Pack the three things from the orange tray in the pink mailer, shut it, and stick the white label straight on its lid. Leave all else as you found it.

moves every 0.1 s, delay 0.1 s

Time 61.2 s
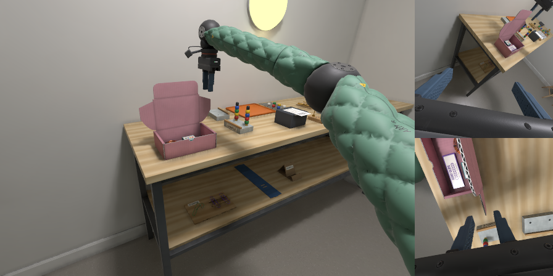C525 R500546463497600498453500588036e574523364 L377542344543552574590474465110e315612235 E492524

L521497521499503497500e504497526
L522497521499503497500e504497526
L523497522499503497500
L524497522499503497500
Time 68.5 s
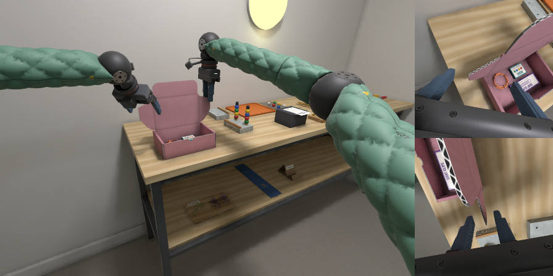C525 R500557462497600499454500589036e578529364 L442559427511577563598500482103e347511302 E492524

R501507499 L503514512e510511516
L503511510501500500493
L502507505
L502501501500500500493
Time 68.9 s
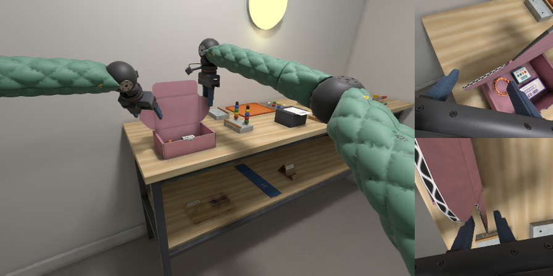C525 R500562462497600499454500589036e579531364 L443566434511577563598500482089e349513307 E492524

L501498499
R501498498500500500493 L501498499500500500493
hold
L501498499500500500496
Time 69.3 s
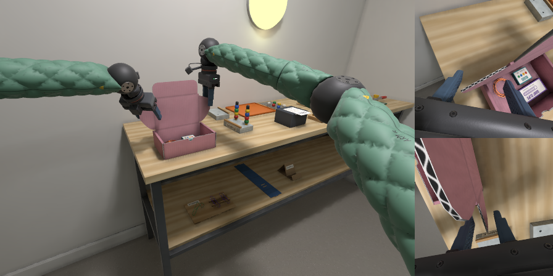C525 R500562462497600499454500589035e579531365 L443567434511577563598500482075e350514307 E492524

R501499499500500500493 L501498499
hold
R501499499500500500493
hold
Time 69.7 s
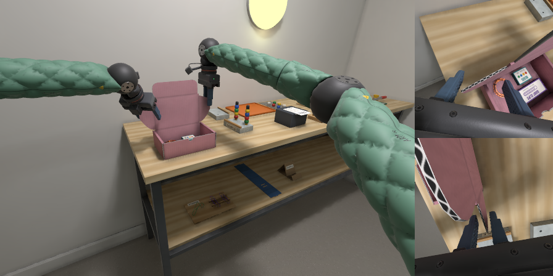C525 R500562462497600498454500589022e579531365 L443567434511577563598500482071e350514307 E492524

R500498498500500500494
hold
R501498498500500500497
hold
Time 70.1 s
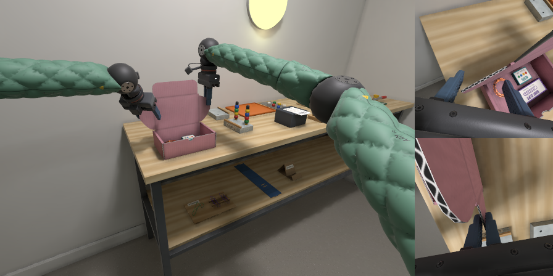C525 R499562462497600498454500589008e579531365 L443567434511577563598500482071e350514307 E492524

R501499499500500500497
hold
hold
R501499499500500500504
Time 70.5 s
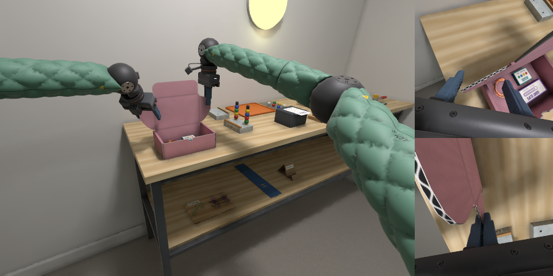C525 R500562462497600498454500589002e579531365 L443567434511577563598500482071e350514307 E492524

hold
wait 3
R502499497500504501500 L501498498500498501493
R503499496500509501500 L502498496500497501500
R503499495500512500500 L503498495500495500500
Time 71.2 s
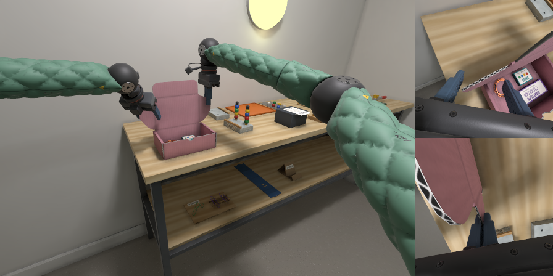C525 R500562462497600498456500590002e579531365 L443567434511577563599500483071e350513307 E492524

R503499494500514500500 L503499495500494500493
R502499494500515500500 L502499495500494500500
R502499494500516500500 L503498495501494500493
R501499493500516500500 L503498495500494500500
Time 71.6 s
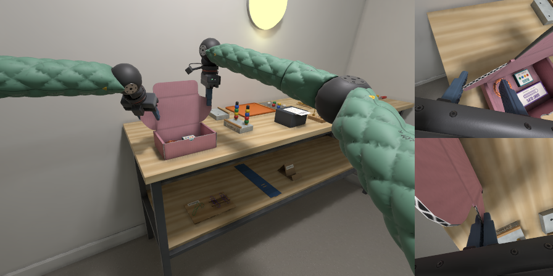C525 R501562460497600499476500597002e582531364 L443567432505577564600500492052e351512308 E492524

R501499493500517500500e497501501 L503498496500493500493
R501499493500517500500 L504498496500493500500
R500499492500518500500 L505498495500493500493
R499499492500519500500 L506498495500493501500
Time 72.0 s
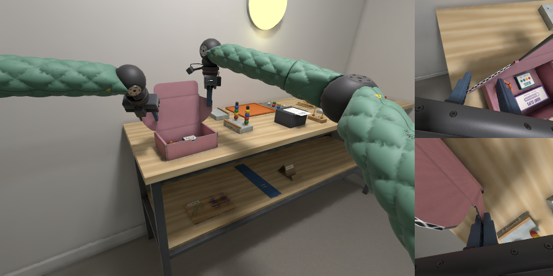C525 R501562458497600500500500600002e585530363 L444567431499577564600500502040e353510308 E492524

R498499491500519501500 L506498496500492501493
R498499491500519500500 L507498497500492500500
R497498491500519500500 L506498497500492500494
R497498492500519500500 L506498497500492500500e516496511
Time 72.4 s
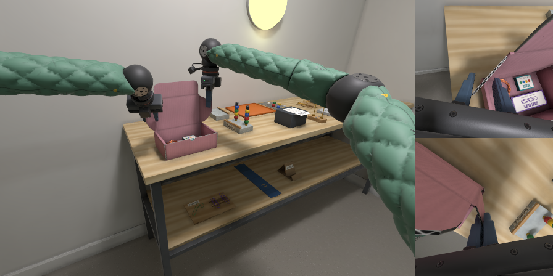C525 R501562455497600501527500596002e588529363 L445567429492577564599500512027e356508310 E492524

R497499492500520500500 L507498497500492501496
R497499493500520501500 L507498498500492501500
R497498493500519500500 L507498498500492500497
R496498494500519500500 L507498499500492500500
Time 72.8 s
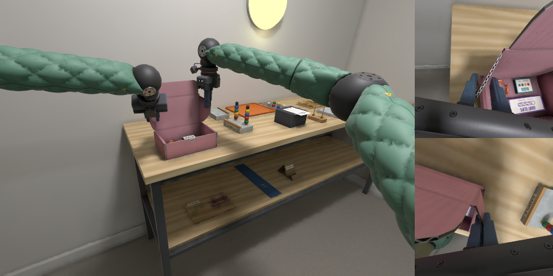C525 R499562453497600502552500585002e589528362 L448567429485577562597501523021e360505312 E492524

R496498494500518500500 L506498499500492500497
R496498494500518500500 L506498500500492500500
R496498494500517500500 L506498500500493500500
R496498495500516500500e490500502 L505497500500493500500
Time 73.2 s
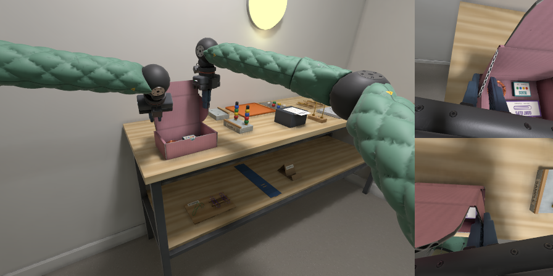C525 R498562451498600503572500569002e589528362 L450567429478577560594500534018e365504315 E492524

R495499495500516500500e490500502 L505498500500493500496
R495499495500515500500 L505498501500493501500
R496499496500514500500 L504498501500493501495
R497498497500513500500 L501498500500491500500
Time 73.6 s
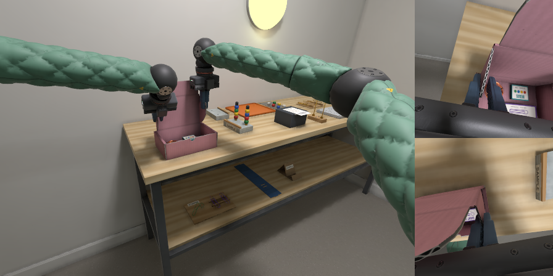C525 R496562450498600503584500553002e589526361 L451567429473577558591500542014e370502318 E492524

R497498497500511500500 L499498498500490500497
R497499497500507500500 L498498498500493500500
R499499498501503501500 L499498498501497501497
R501500496504500502500 L500500497504500502500
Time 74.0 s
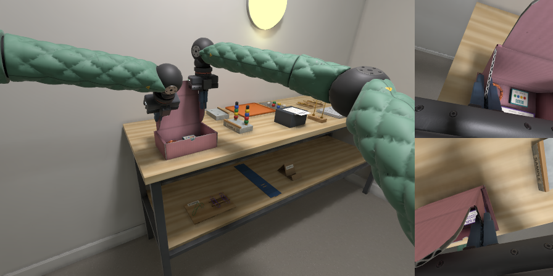C525 R495562449499600503592500540002e588525361 L451567429466577554585500553003e373501320 E492524

R504502494508500504500 L502501495508500504500
R505503492511500506500 L503502493511500506504e508498504
R505504491512500507500 L504503492512500507500
R505506491514500507500 L504504492514500507500
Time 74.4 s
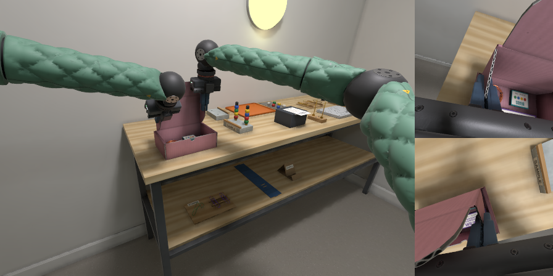C525 R496564447492599515592501540002e596526360 L452568428462567563585499552003e374500319 E492524

R505507491515501508500 L503505493514499508500
R504508491515501508500 L502507493515499508500
R504508491516500508500 L502507493516499509500e516503511
R504509491516500508500 L502508493516499508500e518504512
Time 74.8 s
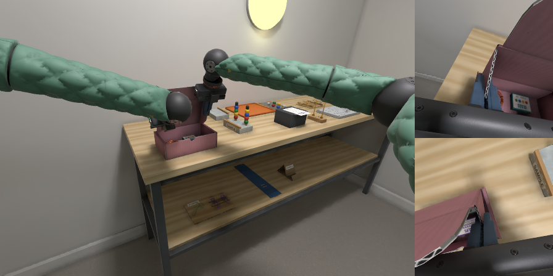C525 R497567443482592535592503540002e611530355 L453571425456548576586498552003e377499320 E492524

R504509491516500508500 L502508494516499508500
R503510493515500508500e524516491 L501509494515499508500
R502510494514500508500 L501509495514499508500
R501509494514500507500 L500509495514500508500
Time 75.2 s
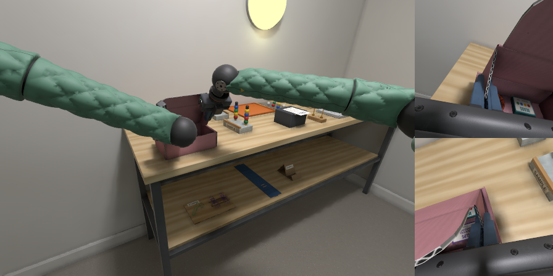C525 R499572441471579555591504541003e624536350 L454574423451525584586496551003e383498324 E492524

R502509495513500506500 L500508496513500507500
R501508495511500506500 L500508496512499506500
R500507496509500505516 L500507497510499505500e518511514
R500503497505500503500 L500505498506499503500
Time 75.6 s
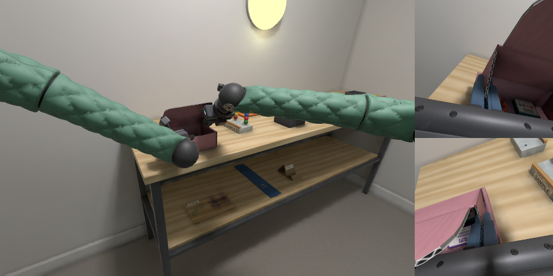C525 R500576439465564568591505542002e632542347 L455577422450504586586495550003e388501328 E492524

R499500498502500501500
hold
R499497497
R503491491
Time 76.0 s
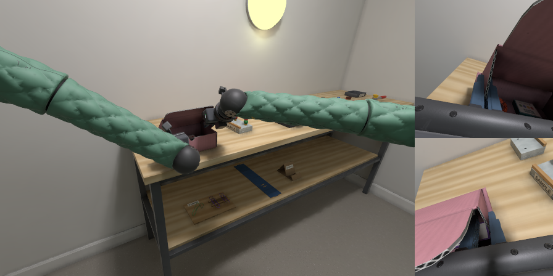C525 R500576439463561570590506542019e633545346 L455578422450499586586495550003e391502330 E492524

R508484483500500500503
R512476475e513490489
R513473471500497499505
R508471472500491496500
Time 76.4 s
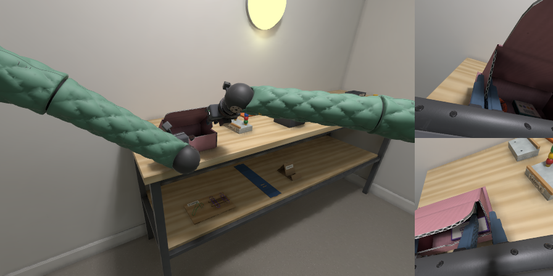C525 R503570432463561570590506543023e638542343 L455577422450499586586495550003e392502330 E492524

R504472476500486494500
R500473481501482494500
R498477484501481494503
R496479487501481494500e502491496
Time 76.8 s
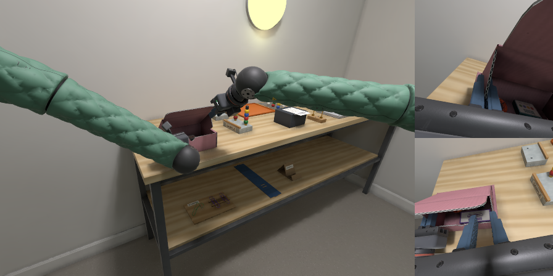C525 R505560424456563564582500557023e644537337 L455577422450499586586495550003e391502330 E492524

R494479489501482493503e498492500
R491482493501482493500e494495504
R488484496501481493504
R486486500501482494500
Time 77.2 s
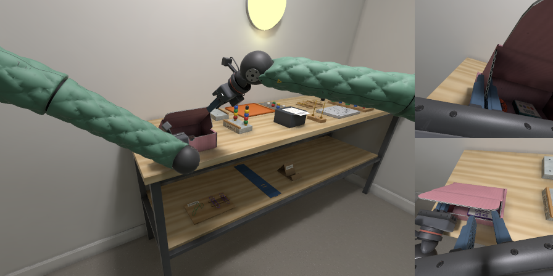C525 R503552420446568550561491579034e644534336 L455578422450499586586495550003e391502330 E492524

R484488502501482494504
R483489504501481494500
R483489504502481494504
R483489505502482493500
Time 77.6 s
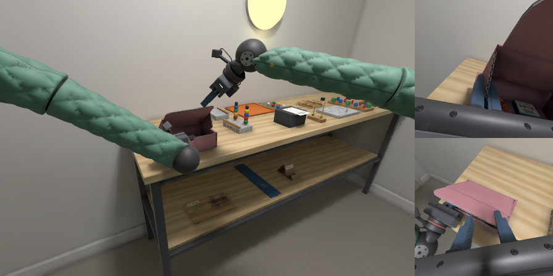C525 R497547421440572536537485592042e638533340 L455577422450499586586495550003e391502330 E492524

R483489504501482493503
R483491504501482493500
R483492504501481494503e471501518
R483495504502482494500 L498500499
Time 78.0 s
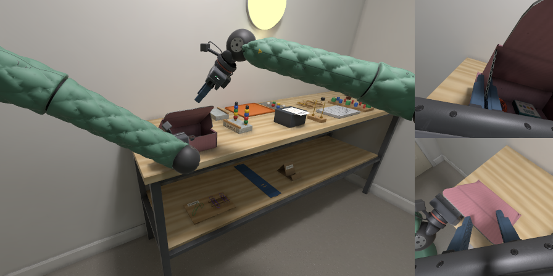C525 R490544423440577521511481598048e629532347 L455577422450499586586495550003e392502330 E492524

R484497503502482494503
R484501502501482493500
R484502502501482493500
R484505502501482493500
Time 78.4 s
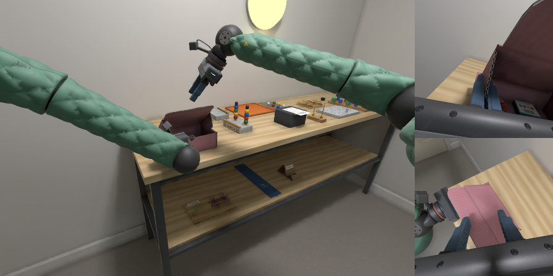C525 R484544425444582507483480597050e618532352 L455577422450500586586495550003e391502330 E492524

R485506502502483494504
R486505502501484494500
R488503501501486495500
R493501500501492497500
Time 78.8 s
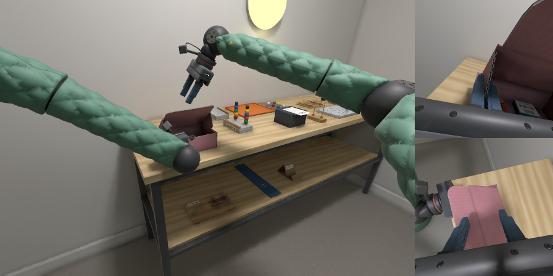C525 R478547426450587496459481589054e606532358 L455577422450500586586495550003e392501330 E492524

hold
hold
R499498499500500500500
R499499498
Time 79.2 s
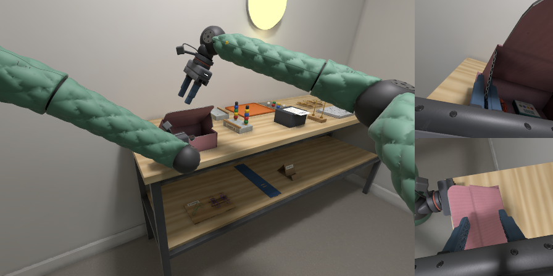C525 R478547426452587494455481587054e603532359 L455577422450500586586495550003e392501330 E492524

R501502496
R504505493500499500500
R507507491
R508508491
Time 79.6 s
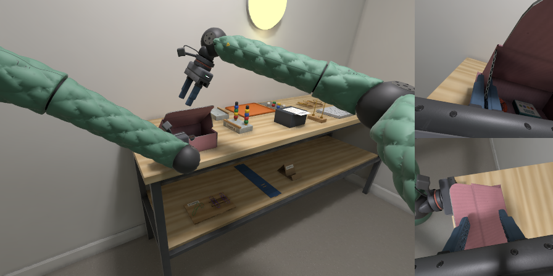C525 R479549425452587493454481587054e605533359 L456577422450500587586495550003e392501330 E492524

R507509491e507507499
R504511491
R504512492
R503515493
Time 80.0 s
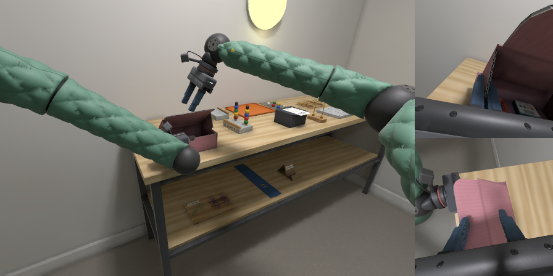C525 R481553422452587494454481587054e609535357 L456578422450499587587495550003e392502330 E492524

R502516495
R501517497500499499500
R500517499
R499517502501499500500
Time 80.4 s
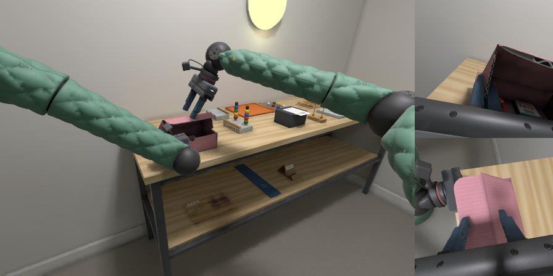C525 R482559420452587493454481587054e612538357 L456578422450499587586495550003e392502330 E492524

R497516505503500501500
R496515507505500502500
R495513509
R494512510
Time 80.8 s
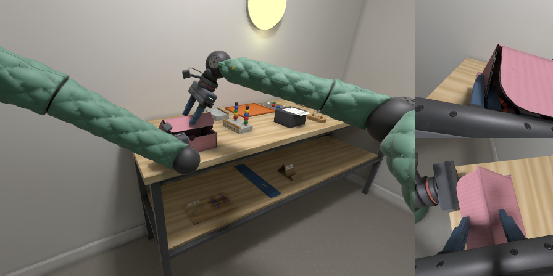C525 R481564422450587496454478586054e612542357 L455578422450499586586495550003e392502330 E492524

R493510510498500498500
R494508508497500498500
R495504504498500498497
hold
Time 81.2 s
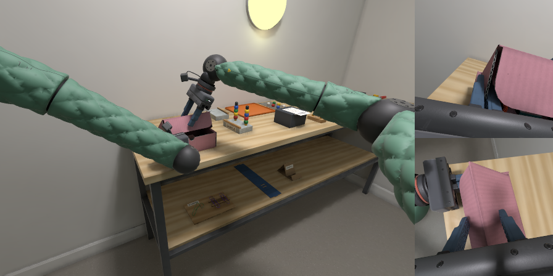C525 R479568426451587494453480586055e609543359 L455578422449500586586496551003e392502330 E492524

R500499496502500501509
R502497493504500502500e506503498
R504493490504500502500e509500496
R504491489
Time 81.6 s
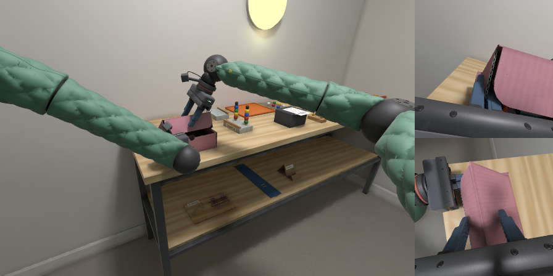C525 R480568425450587497454477586054e610543358 L455578422449500586586495551003e392502330 E492524

R504490490498500499500
R503491492495500497500 L499499499501500499517
R501493494
hold
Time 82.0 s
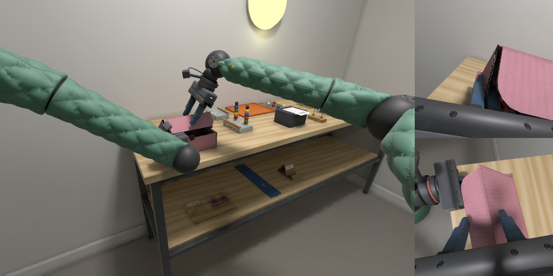C525 R482564422452587494453480586054e612540357 L455578422449500586586495551003e391502330 E492524

hold
L500499497500500500500
L504499490
L509498481
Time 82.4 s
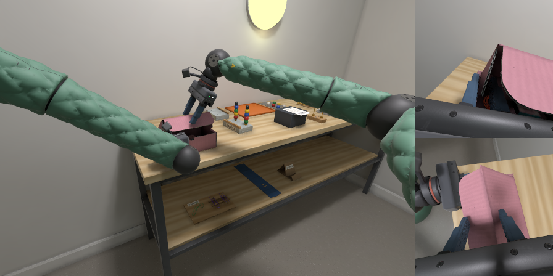C525 R482564421452587494453481586054e612540357 L455578421449500586586495550020e391502330 E492524

L514498473e508501504
L514497468499500500505e507499502
L504491464496502498500e490493492
L490485464492504496507e470488480
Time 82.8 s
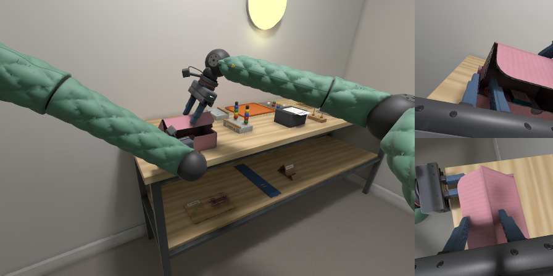C525 R482564421452587494453481586054e612540357 L461577410450501587586495550020e393500329 E492524

L478481472488507494500e452485468
L474482483485508493500e447489464
L477486499484509492500e451496466
L482489511485509492505e459501472
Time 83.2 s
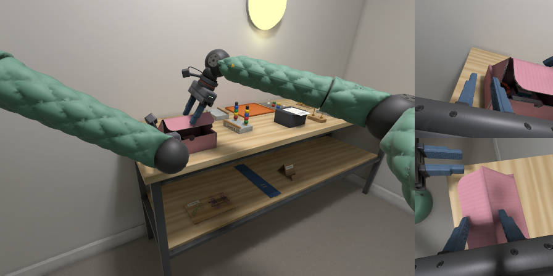C525 R482564421452587494453481586054e612540357 L453571401459521589590496542027e377494317 E492524

L486491521485509492500e466506478
L488492524485510493500e472508483
L489491525485510493500e477508485
L489491525485510493505e481507488
